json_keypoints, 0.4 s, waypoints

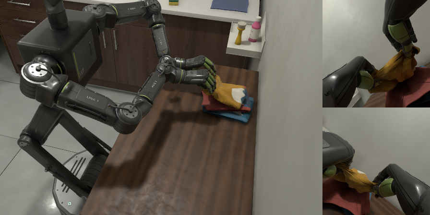R 586 157 126, 63 13 -76, 75 16 65, 3, tips 15 35 126, 19 54 126, 4 52 127, -13 47 122, -28 49 109. L 578 273 109, 85 3 -52, -52 -1 -85, 2, tips 15 -36 125, 20 -53 126, 4 -51 127, -12 -47 122, -28 -49 110. Base. Camera 627 -826 933, -19 69 -70, 96 26 1
{"right": {"points": [509.7, 141.8, 217.3, 577.3, 155.5, 118.4, 594.5, 159.2, 133.4], "thumb": [14.7, 34.8, 125.6], "index": [19.0, 53.7, 126.0], "middle": [4.2, 52.1, 127.1], "ring": [-12.7, 47.0, 121.8], "little": [-27.9, 49.4, 109.0]}, "left": {"points": [475.8, 269.3, 171.8, 572.2, 272.5, 99.7, 583.6, 272.8, 118.1], "thumb": [14.7, -35.7, 125.4], "index": [20.1, -53.3, 126.4], "middle": [4.4, -51.3, 126.7], "ring": [-12.3, -47.3, 121.8], "little": [-28.0, -49.4, 109.6]}, "base": [0.0, 0.0, 0.000]}

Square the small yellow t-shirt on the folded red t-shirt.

{"right": {"points": [512.5, 142.0, 237.8, 581.1, 156.0, 139.8, 596.0, 159.1, 152.8], "thumb": [17.3, 62.7, 114.8], "index": [19.4, 39.6, 120.3], "middle": [4.7, 42.8, 122.6], "ring": [-12.7, 46.9, 121.8]}, "left": {"points": [484.5, 265.8, 186.6, 580.4, 271.7, 113.9, 591.0, 272.2, 130.9], "thumb": [17.0, -55.7, 118.8], "index": [19.6, -39.3, 120.9], "middle": [4.8, -45.2, 124.1], "ring": [-12.3, -47.5, 121.8]}, "base": [0.0, 0.2, 0.000]}
